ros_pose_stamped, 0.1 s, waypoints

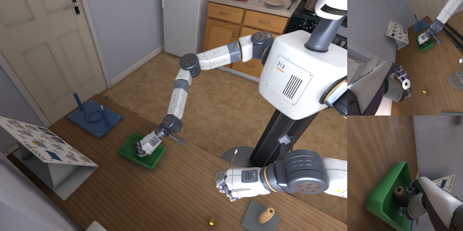R 721 -186 23, 38 -53 -76, 82 58 0, 22, tips 15 22 124, 15 71 125, 7 45 63, -10 42 56, -22 42 51. L 562 240 282, 0 0 -100, -75 67 0, 22, tips 16 -28 124, 23 -66 125, 6 -65 125, -10 -43 56, -22 -42 51. Base. Camera 829 372 854, -31 -61 -73, -89 45 0
right_pose: {position: {x: 0.7214, y: -0.1856, z: 0.0231}, orientation: {x: 0.431, y: 0.833, z: -0.159, w: 0.308}}
right_gripper: {position: 0.0216}
right_thumb: {thumb_x: 0.0145, thumb_y: 0.0215, thumb_z: 0.1244}
right_index: {index_x: 0.0147, index_y: 0.0714, index_z: 0.1253}
right_middle: {middle_x: 0.0068, middle_y: 0.0449, middle_z: 0.0627}
right_ring: {ring_x: -0.0097, ring_y: 0.0424, ring_z: 0.0558}
right_little: {little_x: -0.0220, little_y: 0.0416, little_z: 0.0505}
left_pose: {position: {x: 0.5622, y: 0.2401, z: 0.2821}, orientation: {x: 0.409, y: -0.913, z: -0.001, w: 0.002}}
left_gripper: {position: 0.0225}
left_thumb: {thumb_x: 0.0156, thumb_y: -0.0280, thumb_z: 0.1245}
left_index: {index_x: 0.0234, index_y: -0.0659, index_z: 0.1248}
left_middle: {middle_x: 0.0057, middle_y: -0.0651, middle_z: 0.1252}
left_ring: {ring_x: -0.0101, ring_y: -0.0427, ring_z: 0.0558}
left_little: {little_x: -0.0218, little_y: -0.0418, little_z: 0.0508}
base: {forward: 0.0000, left: 0.0000, turn_left: 0.000}

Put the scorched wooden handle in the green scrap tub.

right_pose: {position: {x: 0.7214, y: -0.1858, z: 0.0235}, orientation: {x: 0.431, y: 0.833, z: -0.161, w: 0.307}}
right_gripper: {position: 0.0274}
right_thumb: {thumb_x: 0.0146, thumb_y: 0.0172, thumb_z: 0.1244}
right_index: {index_x: 0.0148, index_y: 0.0757, index_z: 0.1253}
right_middle: {middle_x: 0.0068, middle_y: 0.0439, middle_z: 0.0680}
right_ring: {ring_x: -0.0098, ring_y: 0.0419, ring_z: 0.0587}
right_little: {little_x: -0.0220, little_y: 0.0407, little_z: 0.0534}
left_pose: {position: {x: 0.5623, y: 0.2401, z: 0.2824}, orientation: {x: 0.413, y: -0.911, z: 0.001, w: 0.002}}
left_gripper: {position: 0.0080}
left_thumb: {thumb_x: 0.0152, thumb_y: -0.0380, thumb_z: 0.1223}
left_index: {index_x: 0.0225, index_y: -0.0602, index_z: 0.1235}
left_middle: {middle_x: 0.0057, middle_y: -0.0597, middle_z: 0.1233}
left_ring: {ring_x: -0.0102, ring_y: -0.0429, ring_z: 0.0556}
left_little: {little_x: -0.0214, little_y: -0.0418, little_z: 0.0507}
base: {forward: -0.0003, left: -0.0005, turn_left: 0.001}
